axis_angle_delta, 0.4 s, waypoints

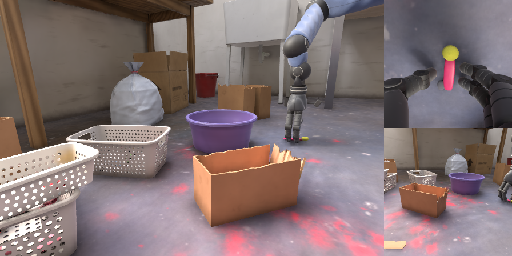R 500 -526 26, -1 0 -100, 75 66 -1, 41, tips 0 -33 177, 15 31 178, -15 31 178. Camera 1135 235 309, -23 -94 -26, -97 25 -3

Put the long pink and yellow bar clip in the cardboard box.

position: 0.0 0.0 -0.6; thumb: 0.0 0.0 0.0; index: 0.0 -0.1 0.0; middle: 0.0 0.0 0.0
